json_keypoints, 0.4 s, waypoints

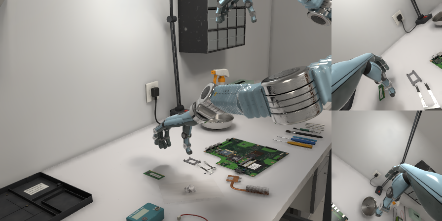R 596 -58 458, 0 0 -100, 100 0 0, 108, tips 16 23 126, 25 155 127, 7 155 127, -11 156 122, -28 156 103. L 630 266 77, -1 -1 -100, -100 10 1, 77, tips 16 -43 128, 25 -135 127, 7 -136 127, -11 -136 122, -28 -139 106. Camera 37 1075 491, 59 -75 -28, -79 -61 -4
{"right": {"points": [595.9, -57.9, 578.3, 532.0, -57.7, 458.3, 660.0, -57.8, 458.4], "thumb": [16.1, 22.8, 126.3], "index": [24.9, 155.2, 127.3], "middle": [6.5, 155.1, 127.3], "ring": [-11.4, 155.8, 122.5], "little": [-28.0, 155.9, 103.0]}, "left": {"points": [631.3, 267.8, 197.0, 582.3, 271.0, 77.4, 678.5, 261.7, 76.7], "thumb": [16.2, -42.5, 127.5], "index": [24.8, -135.5, 127.2], "middle": [6.6, -136.0, 127.4], "ring": [-11.1, -136.4, 122.2], "little": [-27.6, -139.0, 106.0]}}

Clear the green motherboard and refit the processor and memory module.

{"right": {"points": [596.0, -57.9, 578.7, 532.0, -57.7, 458.7, 660.0, -57.8, 458.7]}, "left": {"points": [661.6, 340.5, 174.1, 613.3, 343.8, 54.1, 709.8, 336.4, 54.1], "thumb": [16.2, -42.5, 127.4], "index": [24.7, -135.4, 127.0], "middle": [6.6, -136.3, 127.1], "ring": [-11.1, -136.6, 122.1], "little": [-27.5, -138.6, 105.8]}}
